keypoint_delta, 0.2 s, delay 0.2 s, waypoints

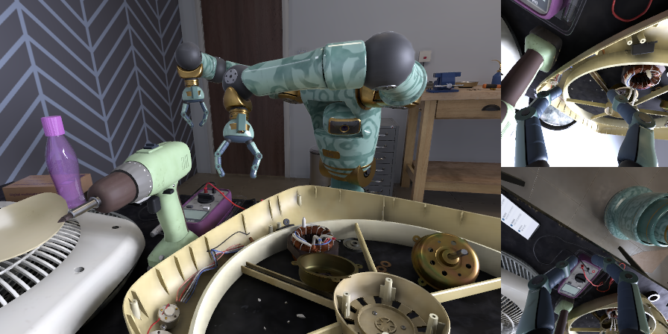R -154 126 804, 1 100 0, 94 -1 34, 14, tips 0 -12 96, 0 12 97. L -32 173 511, -6 89 -45, 97 16 17, 46, tips 0 29 97, 0 -28 97. Camera 323, -2 31 95, 100 5 0

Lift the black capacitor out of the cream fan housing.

R500500501495500498504500501t500500500i500500500 L538499458506519576502525552t500500500i500499500
